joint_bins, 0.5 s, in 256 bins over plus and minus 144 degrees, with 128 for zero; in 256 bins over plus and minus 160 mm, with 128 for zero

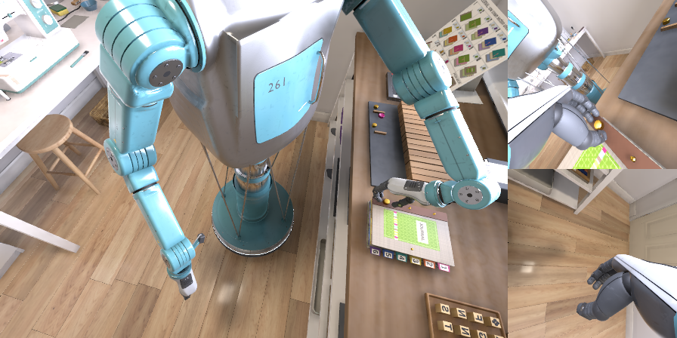R joints -22 18 7 79 2 -48 7, 145 -444 619, -51 -21 -84, 86 -24 -46, 40, tips 15 19 125, 21 74 125, 4 75 126. L joints 61 9 -74 33 85 -98 -145, 439 166 810, 0 0 -100, 97 23 0, 28, tips 16 -25 124, 24 -68 125, 6 -68 125. Torso joints 382. Base. Camera 396 -347 1464, -41 37 -84, 67 74 0

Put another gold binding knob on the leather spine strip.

128 128 128 128 128 128 128 108 128 128 128 128 128 128 128 128 128 128 134 129 139 133 130 140 74 128 128 128 128 128 128 128 128 128 128 128 128 128
